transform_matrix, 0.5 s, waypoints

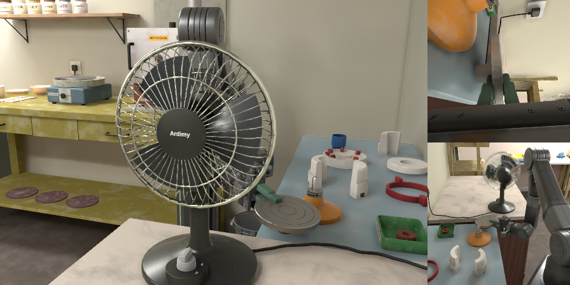R 532 -174 51, 99 -2 -12, 12 0 99, 14. Camera 1213 -756 424, -83 50 -25, 52 86 1
matrix: 0.022 0.124 0.992 0.532 1.000 -0.003 -0.021 -0.174 0.001 0.992 -0.124 0.051; gripper: 0.014

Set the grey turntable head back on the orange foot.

matrix: -0.079 0.055 0.995 0.522 0.997 -0.006 0.079 -0.149 0.010 0.998 -0.054 0.112; gripper: 0.000
